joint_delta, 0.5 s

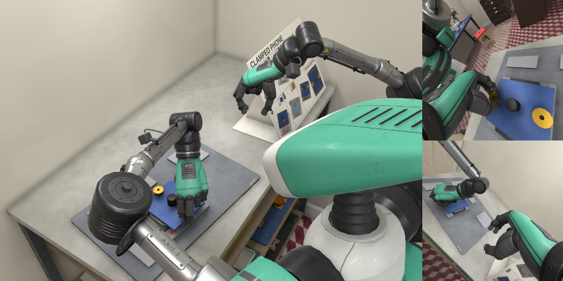R joints 123 63 -72 117 -81 83 -154, 468 -159 251, 1 0 -100, 84 54 1, 34, tips 15 22 124, 24 71 125, 6 72 125, -10 41 66, -21 39 60. L joints 122 17 -109 83 126 -112 -151, 458 81 59, 0 0 -100, 82 -57 0, 18, tips 20 -31 124, 24 -62 124, 6 -64 125, -10 -43 56, -22 -42 51. Torso joints 153. Base. Camera -58 425 795, 59 -49 -64, -65 -76 -1

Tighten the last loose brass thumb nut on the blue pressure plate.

R500501500501500500500499t500499500l500500500 L500502500500502499503485t488474489i498510496m500511495r500500500l500501501 B500500500
